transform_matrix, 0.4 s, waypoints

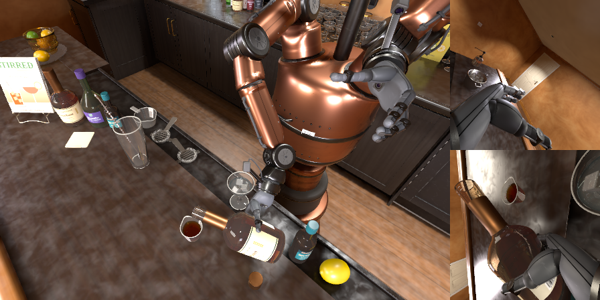R 610 152 98, 82 57 -2, 20 -31 -93, 81, tips 11 -5 104, 17 96 100, 2 92 104, -11 93 101. L 519 234 500, 95 -31 5, -31 -94 16, 81, tips 13 10 103, 18 -89 104, 3 -89 105, -11 -90 102. Camera 854 306 708, -48 -48 -73, -70 71 0
right matrix: 0.537 0.197 0.820 0.610 -0.760 -0.310 0.572 0.152 0.366 -0.930 -0.017 0.098; gripper: 0.081; thumb: 0.011 -0.005 0.104; index: 0.017 0.096 0.100; middle: 0.002 0.092 0.104; ring: -0.011 0.093 0.101
left matrix: 0.002 -0.313 0.950 0.519 0.170 -0.936 -0.309 0.234 0.985 0.162 0.051 0.500; gripper: 0.081; thumb: 0.013 0.010 0.103; index: 0.018 -0.089 0.104; middle: 0.003 -0.089 0.105; ring: -0.011 -0.090 0.102

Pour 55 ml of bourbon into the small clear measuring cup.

right matrix: 0.479 0.284 0.831 0.589 -0.666 -0.499 0.554 0.151 0.572 -0.819 -0.050 0.138; gripper: 0.071; thumb: 0.014 0.038 0.103; index: 0.016 0.068 0.107; middle: 0.004 0.071 0.105; ring: -0.011 0.086 0.103
left matrix: 0.001 -0.314 0.949 0.517 0.170 -0.936 -0.309 0.234 0.986 0.161 0.052 0.501
